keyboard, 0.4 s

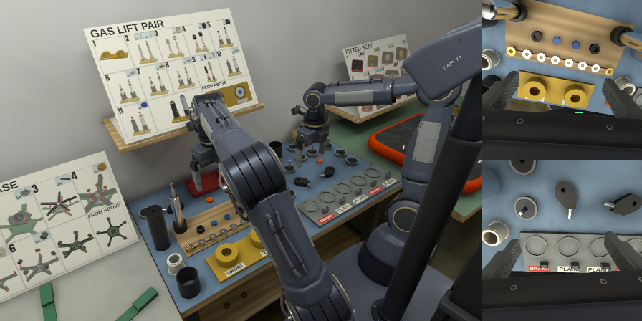R 216 598 883, 0 100 0, 78 0 63, 110. L -95 544 711, 0 100 0, 77 0 64, 110. Base. Camera 1507, -2 56 83, 100 4 0

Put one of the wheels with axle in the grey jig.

R> a24 f35 w58 e3 x40
